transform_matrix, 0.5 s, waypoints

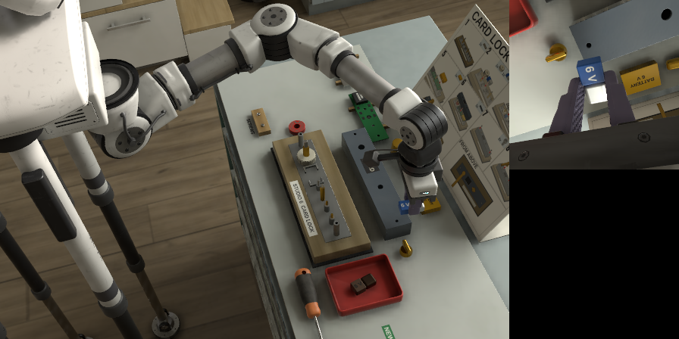R 760 -224 962, 1 1 -100, 15 99 1, 23. Base. Camera 374 -912 2013, 8 64 -77, 97 -24 -10
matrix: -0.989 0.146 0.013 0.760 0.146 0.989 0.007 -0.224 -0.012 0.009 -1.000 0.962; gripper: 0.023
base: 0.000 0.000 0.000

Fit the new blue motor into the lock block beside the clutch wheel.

matrix: -0.623 0.782 0.001 0.680 0.782 0.623 0.009 -0.133 0.007 0.006 -1.000 0.970; gripper: 0.015
